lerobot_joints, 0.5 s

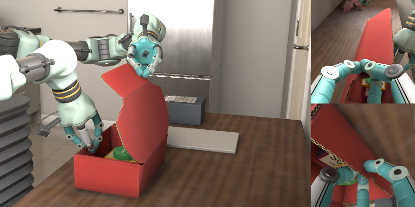R joints 91 19 -89 113 -121 81 127, 436 65 852, 13 39 -91, -60 76 24, 0, tips 0 -5 146, 9 5 146, -6 3 146. L joints 72 63 -55 105 -71 62 -118, 514 184 1020, 29 -88 -37, -78 -44 44, 5, tips 0 2 145, 1 -8 144, -12 19 141. Torso joints 229. Base. Camera 927 -748 1205, -36 90 -25, 93 38 2
{"right_j1.pos": 91.5, "right_j2.pos": 19.0, "right_j3.pos": -89.2, "right_j4.pos": 113.0, "right_j5.pos": -120.9, "right_j6.pos": 80.8, "right_j7.pos": 127.2, "right_grip.pos": 0, "right_thumb_x.pos": 0.0, "right_thumb_y.pos": -5.4, "right_thumb_z.pos": 146.1, "right_index_x.pos": 8.5, "right_index_y.pos": 5.3, "right_index_z.pos": 146.4, "right_middle_x.pos": -5.5, "right_middle_y.pos": 3.2, "right_middle_z.pos": 145.8, "left_j1.pos": 72.0, "left_j2.pos": 63.1, "left_j3.pos": -54.6, "left_j4.pos": 105.1, "left_j5.pos": -70.9, "left_j6.pos": 62.4, "left_j7.pos": -118.0, "left_grip.pos": 4, "left_thumb_x.pos": 0.0, "left_thumb_y.pos": 2.0, "left_thumb_z.pos": 145.0, "left_index_x.pos": 0.5, "left_index_y.pos": -7.9, "left_index_z.pos": 144.3, "left_middle_x.pos": -12.0, "left_middle_y.pos": 18.5, "left_middle_z.pos": 140.8, "t1.pos": 228.7, "forward.pos": 0.0, "left.pos": 0.0, "turn_left.pos": 0.0}

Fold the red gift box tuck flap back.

{"right_j1.pos": 91.3, "right_j2.pos": 18.9, "right_j3.pos": -89.3, "right_j4.pos": 112.4, "right_j5.pos": -120.5, "right_j6.pos": 80.7, "right_j7.pos": 126.7, "right_grip.pos": 18, "right_thumb_x.pos": 0.0, "right_thumb_y.pos": 16.2, "right_thumb_z.pos": 131.2, "right_index_x.pos": -20.1, "right_index_y.pos": -11.6, "right_index_z.pos": 123.3, "right_middle_x.pos": 20.4, "right_middle_y.pos": -11.9, "right_middle_z.pos": 123.1, "left_j1.pos": 51.4, "left_j2.pos": 66.6, "left_j3.pos": -48.1, "left_j4.pos": 115.7, "left_j5.pos": -75.2, "left_j6.pos": 30.5, "left_j7.pos": -147.2, "left_grip.pos": 19, "left_thumb_x.pos": 0.0, "left_thumb_y.pos": -18.0, "left_thumb_z.pos": 131.0, "left_index_x.pos": -20.1, "left_index_y.pos": 11.7, "left_index_z.pos": 124.4, "left_middle_x.pos": 20.5, "left_middle_y.pos": 11.8, "left_middle_z.pos": 124.1, "t1.pos": 228.2, "forward.pos": 0.0, "left.pos": -0.2, "turn_left.pos": 0.0}
